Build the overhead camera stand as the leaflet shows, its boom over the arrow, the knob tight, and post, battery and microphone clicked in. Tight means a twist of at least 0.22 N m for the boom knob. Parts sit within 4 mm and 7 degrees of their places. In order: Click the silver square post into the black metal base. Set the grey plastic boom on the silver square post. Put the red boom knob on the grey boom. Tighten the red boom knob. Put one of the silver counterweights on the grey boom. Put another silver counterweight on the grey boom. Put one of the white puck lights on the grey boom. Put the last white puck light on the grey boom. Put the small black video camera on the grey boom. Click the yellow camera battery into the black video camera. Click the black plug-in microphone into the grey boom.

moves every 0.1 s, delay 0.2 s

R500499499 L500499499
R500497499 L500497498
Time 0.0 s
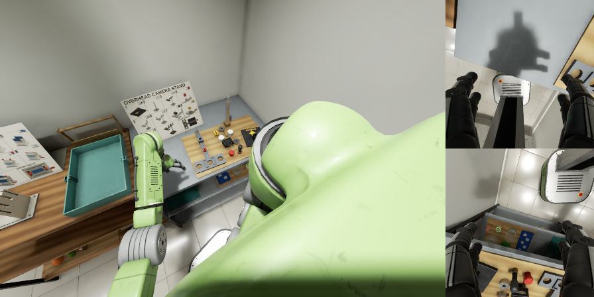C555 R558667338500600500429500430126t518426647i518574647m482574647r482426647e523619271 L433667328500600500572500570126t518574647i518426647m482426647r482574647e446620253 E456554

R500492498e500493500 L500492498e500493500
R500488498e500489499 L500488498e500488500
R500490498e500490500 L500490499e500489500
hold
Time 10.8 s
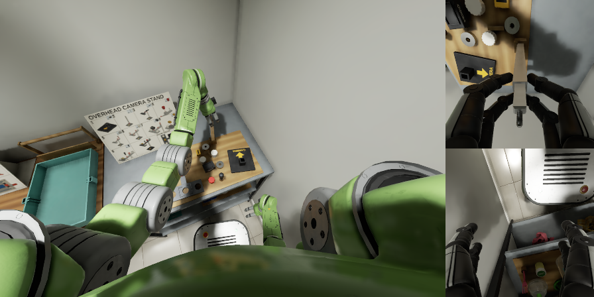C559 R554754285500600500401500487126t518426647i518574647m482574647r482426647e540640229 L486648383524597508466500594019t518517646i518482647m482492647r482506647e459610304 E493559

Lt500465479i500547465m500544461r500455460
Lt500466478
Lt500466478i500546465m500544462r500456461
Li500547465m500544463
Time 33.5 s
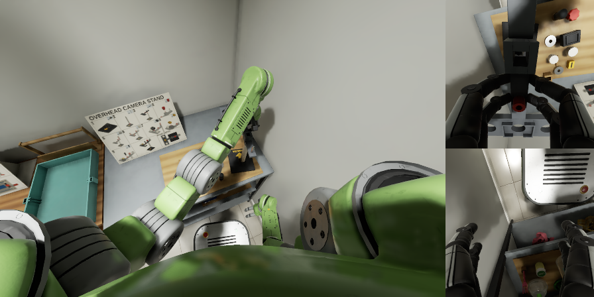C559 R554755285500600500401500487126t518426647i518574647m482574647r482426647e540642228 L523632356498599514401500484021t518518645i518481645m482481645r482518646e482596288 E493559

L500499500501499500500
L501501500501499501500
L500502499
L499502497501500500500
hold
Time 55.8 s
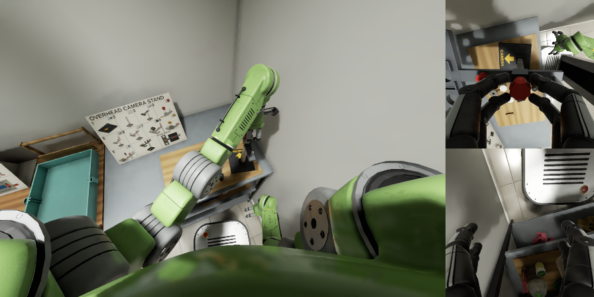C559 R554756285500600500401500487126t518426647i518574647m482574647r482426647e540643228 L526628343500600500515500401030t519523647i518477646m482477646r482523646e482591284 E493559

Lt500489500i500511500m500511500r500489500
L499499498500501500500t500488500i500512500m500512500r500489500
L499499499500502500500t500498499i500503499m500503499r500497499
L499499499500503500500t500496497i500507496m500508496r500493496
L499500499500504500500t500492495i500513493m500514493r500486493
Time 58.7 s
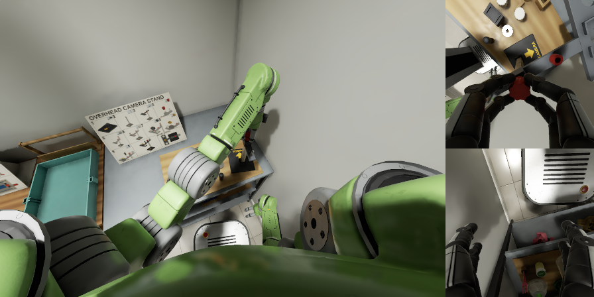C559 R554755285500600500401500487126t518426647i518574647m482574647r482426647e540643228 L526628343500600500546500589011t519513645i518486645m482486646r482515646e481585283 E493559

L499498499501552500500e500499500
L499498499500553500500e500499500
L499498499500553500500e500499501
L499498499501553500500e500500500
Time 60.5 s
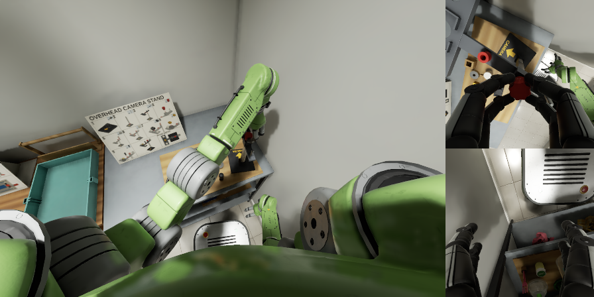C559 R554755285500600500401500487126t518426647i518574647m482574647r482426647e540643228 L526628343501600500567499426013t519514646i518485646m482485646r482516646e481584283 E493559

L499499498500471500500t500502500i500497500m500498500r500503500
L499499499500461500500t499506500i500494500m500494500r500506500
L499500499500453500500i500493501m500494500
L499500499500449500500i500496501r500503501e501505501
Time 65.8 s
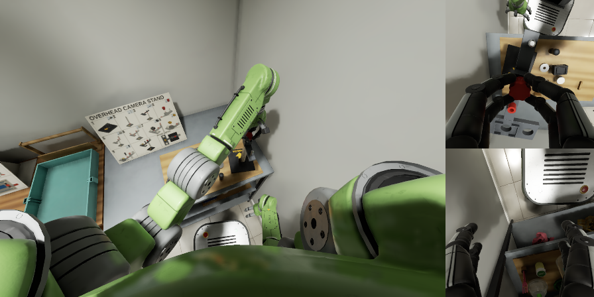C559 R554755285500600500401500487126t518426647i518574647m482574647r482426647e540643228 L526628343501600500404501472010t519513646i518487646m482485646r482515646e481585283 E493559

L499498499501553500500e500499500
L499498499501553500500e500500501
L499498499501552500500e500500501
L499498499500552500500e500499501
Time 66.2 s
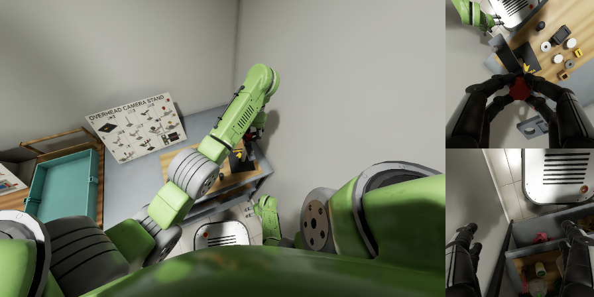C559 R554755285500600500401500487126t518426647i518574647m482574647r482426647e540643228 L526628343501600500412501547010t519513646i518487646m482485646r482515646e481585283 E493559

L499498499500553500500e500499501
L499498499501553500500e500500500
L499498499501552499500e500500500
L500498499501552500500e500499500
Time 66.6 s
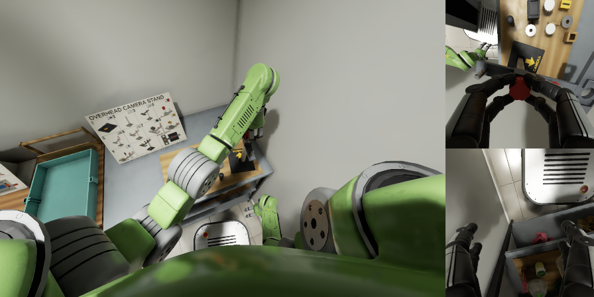C559 R554755285500600500401500487126t518426647i518574647m482574647r482426647e540643228 L526628343500600500461501592010t519513646i518487646m482485646r482515646e481585283 E493559

L500498499501553500500e500499501
L499498499501553500500e500500501
L499498499500553500500e500499500
L500498499500552500500e500498500
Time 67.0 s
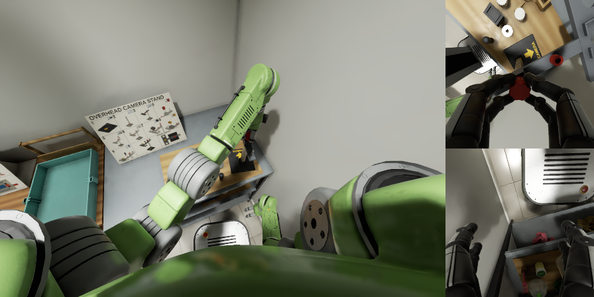C559 R554755285500600500401500487126t518426647i518574647m482574647r482426647e540643228 L526628343500600500536500593010t519513646i518487646m482485646r482515646e481585283 E493559

L500498499500553499500e500499500
L499498498501553499500e500501500
L499498498501553500500e500500500
L499498498501553500500e500499501
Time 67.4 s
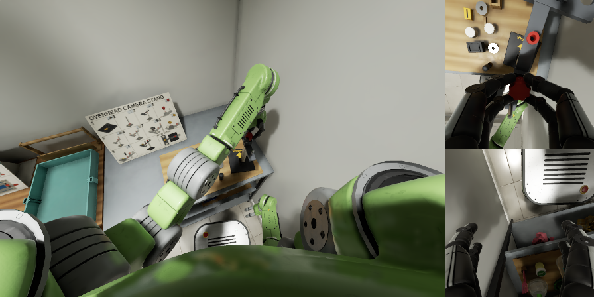C559 R554755285500600500401500487126t518426647i518574647m482574647r482426647e540643228 L526628343501600500595499532010t519513645i518487646m482485646r482515646e481585283 E493559

L499498499500552500500e500499501
L499498498500551500500
L499498498500542500500e500496500
Re500500500 L499498499500531500500e500501501
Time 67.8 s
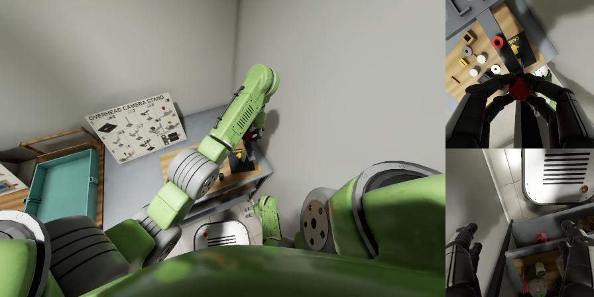C559 R554755285500600500401500487126t518426647i518574647m482574647r482426647e540643227 L526628343501600500590500457010t519513646i518487646m482485646r482515646e481585282 E493559

L499498499500517500500
hold
hold
hold
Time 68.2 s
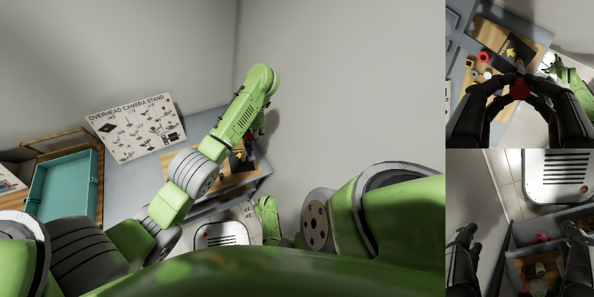C559 R554755285500600500401500487126t518426647i518574647m482574647r482426647e540643227 L526628343500600500567500426010t519513646i518487646m482485646r482515646e481584283 E493559

hold
L499497498
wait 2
Lt499494497i500511495m500512495r500487495
L499497498500498500500t499500499i500503498m500504498r500495498
L499497498500492500500t499508500i500494500m500495500r500505500
L499497498500486500500t499509501i500491501m500492501r500508501
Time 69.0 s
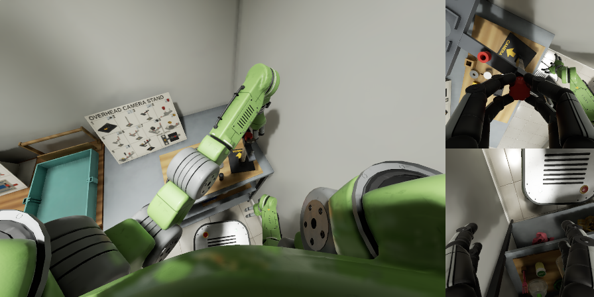C559 R554755285500600500401500487126t518426647i518574647m482574647r482426647e540643227 L526628342500600500568500426010t519513646i518487646m482485646r482515646e481584282 E493559

L499497498500476500500t500509501i500490501m500492500r500508500
L498500498500466500500t500505501m500495500
L499500499500457500500t500501500i500498500m500499500r500502500
L499500500500450500500e501506502
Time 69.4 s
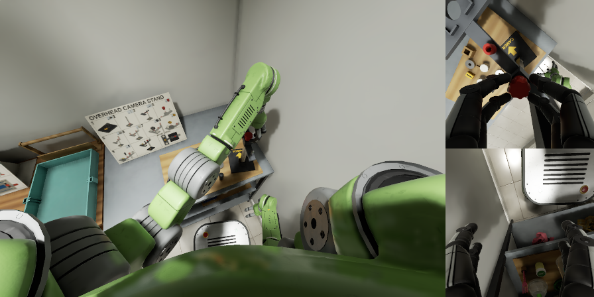C559 R554755285500600500401500487126t518426647i518574647m482574647r482426647e540643228 L526627343501600500585500448029t518523646i518478646m482477646r482522646e481585283 E493559

L499499499500447500500i500501500e500501501
L499500498500447500500e499500500
L499500498500447500500
L499499498500448499500e500502501
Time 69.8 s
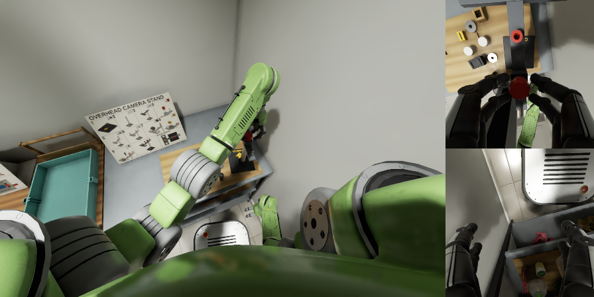C559 R554755285500600500401500487126t518426647i518574647m482574647r482426647e540643227 L526627343500600500598500518030t518523646i518477646m482477646r482523647e481588283 E493559

L499499499500447500500e499498500
L498500499499447500500e500498500
L499500499499447500500e500500500
L499499499500448500500e500500500
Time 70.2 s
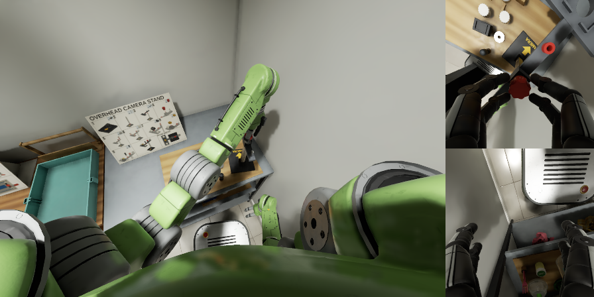C559 R554756285500600500401500487126t518426647i518574647m482574647r482426647e540643228 L526628343501600500557499582030t518523646i518477646m482477646r482523647e481589283 E493559

L499499499500447500500e500500500
L499499498500447500500e500500500
L499499498500447500500e500500500
L499499499500447500500e500499500
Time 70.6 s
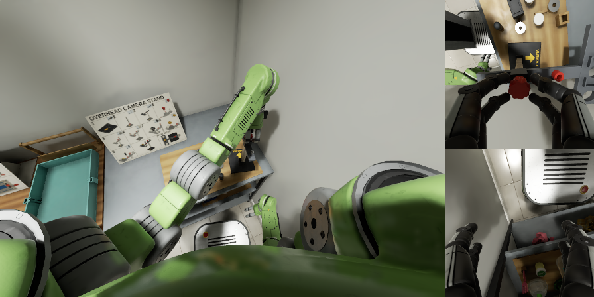C559 R554756285500600500401500487126t518426647i518574647m482574647r482426647e540643228 L526628343501600500483500599030t518523646i518477646m482477646r482523647e481589283 E493559

L499499499499447499500e500499501
L499499499499447499500e500500501
L499500499500447500500e500500500
L499499499500448500500e500500500
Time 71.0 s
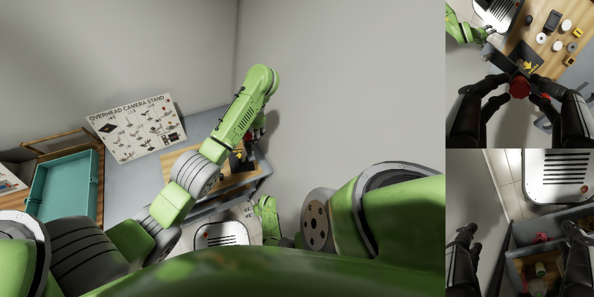C559 R554756285500600500401500487126t518426647i518574647m482574647r482426647e540643228 L526628343501600500418501558030t518523646i518477646m482477646r482523647e481588284 E493559

L499499498500448500500e500500500
L499499498499447500500e500500500
L499499498500447499500e500500501
L499499499500447500500e500500500
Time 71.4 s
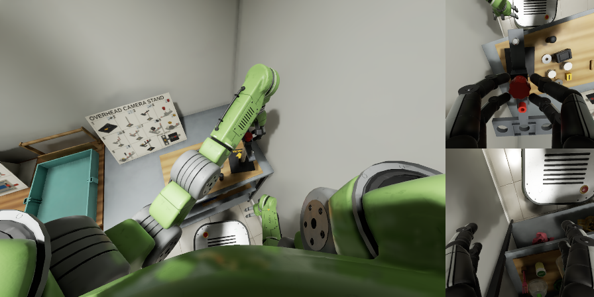C559 R554756285500600500401500487126t518426647i518574647m482574647r482426647e540643228 L526628343500600500401500484030t518523646i518477646m482477646r482523647e481589283 E493559

L499500499500447500500e500500501
L499499499500447500500e500500500
L499499499500448499500e500502500
L499499499500449499500
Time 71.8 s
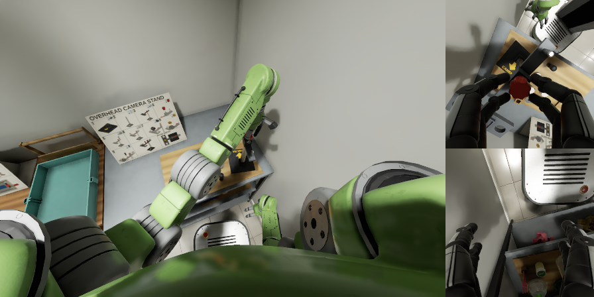C559 R554756285500600500401500487126t518426647i518574647m482574647r482426647e540643228 L526628343500600500442500419030t518523646i518477646m482477646r482523647e481588284 E493559

L498500498500457500500
L499499498500469500500
L499499499500484500500
L499499499500495500500
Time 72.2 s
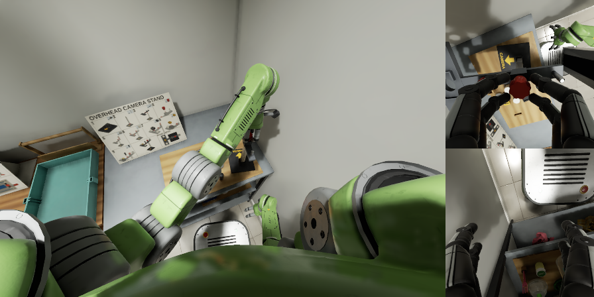C559 R554755285500600500401500487126t518426647i518574647m482574647r482426647e540643228 L526628343500600500505500400030t518523646i518477646m482477646r482523647e482590284 E493559

hold
hold
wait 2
L499500499
hold
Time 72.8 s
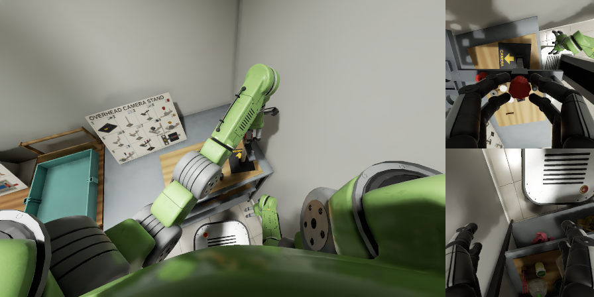C559 R554755285500600500401500487126t518426647i518574647m482574647r482426647e540643228 L526628343500600500514500401030t518523646i518477646m482477646r482523647e482591284 E493559

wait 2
Lt500495500i500505500m500505500r500495500
Lt500490500i500510500m500511500r500489500
L499500498500501500500t500489500i500511500m500512500r500488500
Lt500499499i500503499m500503499r500497499
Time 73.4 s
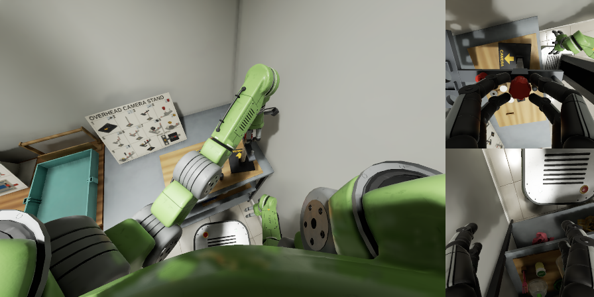C559 R554755285500600500401500487126t518426647i518574647m482574647r482426647e540643228 L526628343500600500514500401030t518523646i518477646m482477646r482523647e482591284 E493559

L499500499500502500500t500497498i500506497m500505497r500495497
L499500499500505499500t500494496i500511494m500511494r500489494
L499499499500510499500t500492497i500513495m500512495r500487495
L499498499500515500500t500495498i500509497m500508497r500491497
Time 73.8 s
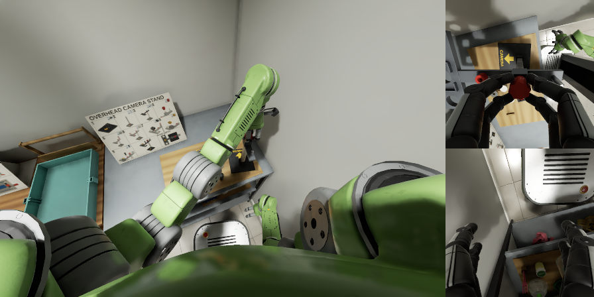C559 R554755285500600500401500487126t518426647i518574647m482574647r482426647e540643228 L526628343500600500513500401016t518516646i518484646m482484646r482516646e482591284 E493559

L499498498501524500500i500507498m500507498r500493498
Re500499500 L499498498501534500500e498491497
L499498498501543500500
L499498499500549500500i500509497m500508497r500492497
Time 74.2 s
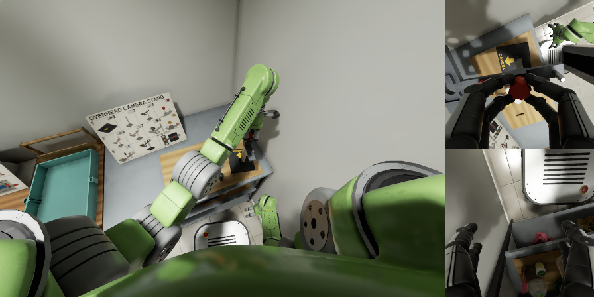C559 R554755285500600500401500487126t518426647i518574647m482574647r482426647e540643228 L526628342501600500489500401014t519515645i518485645m482486645r482515646e482590284 E493559

L499499499500552500500t499494498i500510496m500510496r500490496
L499499498501552500500t499493497i500512495m500511495r500488495
L499498498501552500500t499492497i500512495m500511495e500496499
L499498498500552500500e501499501
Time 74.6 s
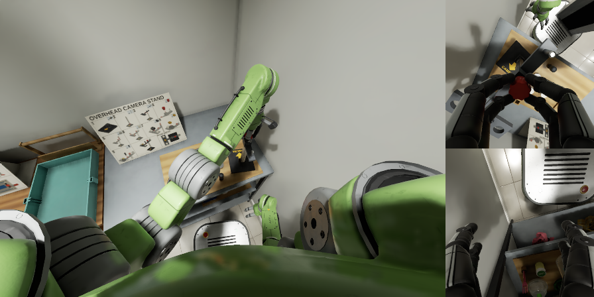C559 R554755285500600500401500487126t518426647i518574647m482574647r482426647e540643228 L526628343501600500428500430013t519515645i518485645m482486645r482515646e481586283 E493559

L499498499500553500500e501499501
L499498499501553500500e500499501
L499498498501552500500e500500500
L499498498501553500500e501500501
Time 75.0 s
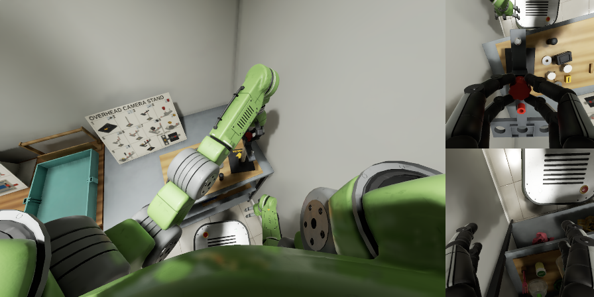C559 R554755285500600500401500487126t518426647i518574647m482574647r482426647e540643227 L526628342501600500400501500013t519514645i518486645m482486645r482514645e481585283 E493559

L499498499501553500500
L499498499501552500500e500498501
L499498499500552500500e501501501
L499498499500552500500e501500501
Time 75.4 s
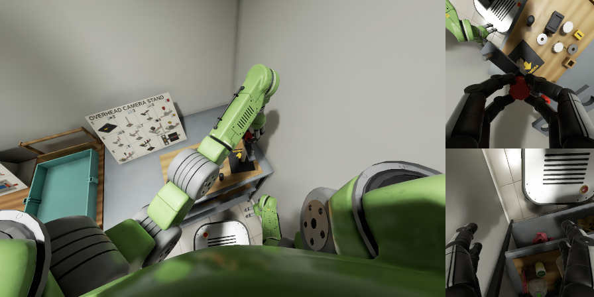C559 R554755285500600500401500487126t518426647i518574647m482574647r482426647e540643228 L526628342501600500429500570013t519514645i518486645m482486645r482514645e480585282 E493559

L499498499501553500500e500499500
L499498499501553500500e500500500
Re500500500 L499498499501553500500e500502500
L499498499501552500500
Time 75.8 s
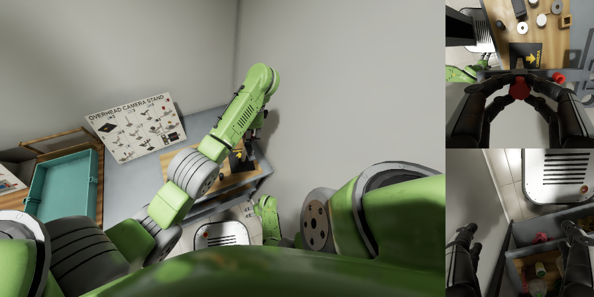C559 R554755285500600500401500487126t518426647i518574647m482574647r482426647e540643227 L526628343501600500488500599013t519514645i518486645m482486645r482514645e481584283 E493559

Re500499501 L499498499500553500500e500499500
L499498499500553500500e500501501
L499498499501552499500e500501500
L499498498501552499500e499500500
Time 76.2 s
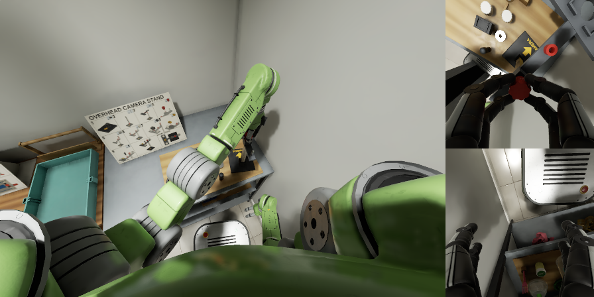C559 R554755285500600500401500487126t518426647i518574647m482574647r482426647e540643228 L526628343500600500569500573013t519514645i518486645m482486645r482514645e481584283 E493559

L499498499500553500500e500499501
L499498499500552500500e501499501
L499498499501552500500e500498500
L499498499501551500500e500498500
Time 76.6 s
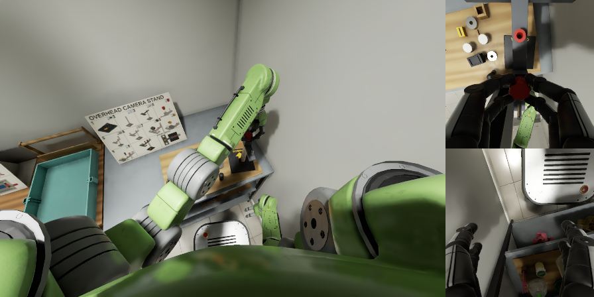C559 R554755285500600500401500487126t518426647i518574647m482574647r482426647e540643228 L526628342501600500599499514013t519514645i518486645m482486645r482514645e481585283 E493559

L499498498500543500500
L499498498500531500500
L499498499500517499500t500495498i501510497m501509497r501491497
hold
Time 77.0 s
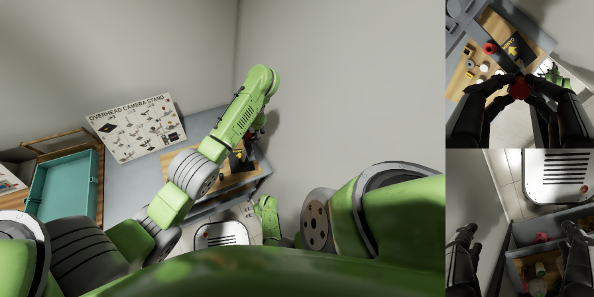C559 R554755285500600500401500487126t518426647i518574647m482574647r482426647e540643228 L526628343500600500578500438013t519514645i518486645m482486645r482514645e481584282 E493559

Lt499496499i501507498m501506498r501493498
Lt499495498i501509496m501508497r501491496
Lt499493497i501511495m501510496r501489495
Lt499492497i501512495m501511496r501488495
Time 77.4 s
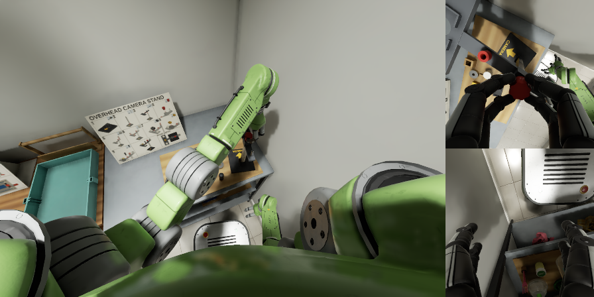C559 R554755285500600500401500487126t518426647i518574647m482574647r482426647e540643228 L526628343501600500568499427013t519515646i518486645m482486645r482515646e480584282 E493559

Li501512495m501511495r501488495
Li501512495m501511495r501488495
Li501512495m501511495r501488495
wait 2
Lt500496499i500506498m500506498r500494498
L500497498500498500500t500499500i500501500m500501500r500499500
L500498498500493500500t500501500i500499500m500499500r500501500
L499498499500486500500t500502500i500499500m500499500r500502500
L499498499500475500500t500502499i500498499m500498499
L499499499500466500500t500503500i500497500r500503500
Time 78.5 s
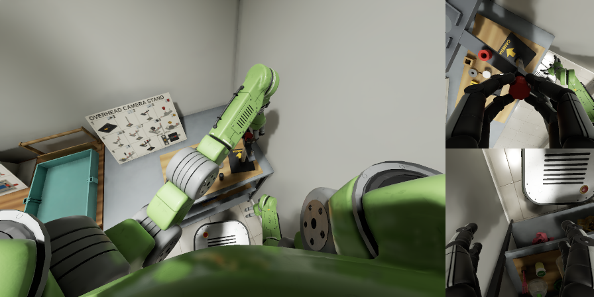C559 R554755285500600500401500487126t518426647i518574647m482574647r482426647e540643228 L526628342501600500572499430015t519515646i518485646m482485646r482515646e480584282 E493559

L499500498500457500500t500503500i500496500m500497500r500504500
L499500498500451500500i500497500m500497500
L499500498499448500500
L499500499499448500500t500502500i500498500m500498500e501502502
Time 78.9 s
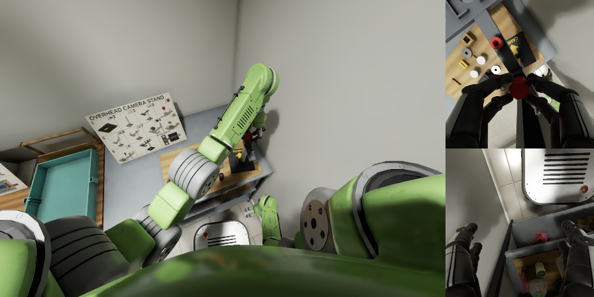C559 R554755285500600500401500487126t518426647i518574647m482574647r482426647e540643228 L526628343501600500596499471021t519519646i518482646m482482645r482519646e481587283 E493559

L499499499500448500500i500498501m500498501r500501501e500498500
L499499499500447500500t500502501i500498501m500498501r500502501e500499500
L499500498499448500500t500502501i500498501m500498501e500501500
L499499498499448500500r500501500e500500500
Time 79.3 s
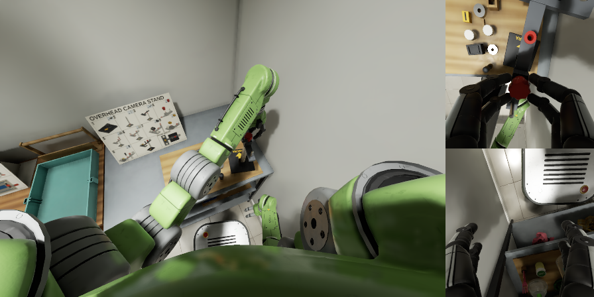C559 R554756285500600500401500487126t518426647i518574647m482574647r482426647e540643228 L526628343501600500593499537025t519521646i518480646m482480646r482521646e481589283 E493559

L499499499500448500500e500499500
L499499499500447500500e500499500
L499500499500447500500e500500500
L499499499500447500500e500501501
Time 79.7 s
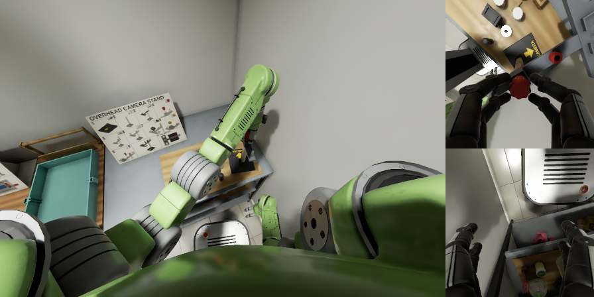C559 R554756285500600500401500487126t518426647i518574647m482574647r482426647e540643228 L526628343501600500532500595029t519523647i518478647m482478647r482523647e481589283 E493559

L499499498499448500500e500500500
L499499498499448499500e500499500
L499499499500447500500e499499500
L499500499500447500500e500500500
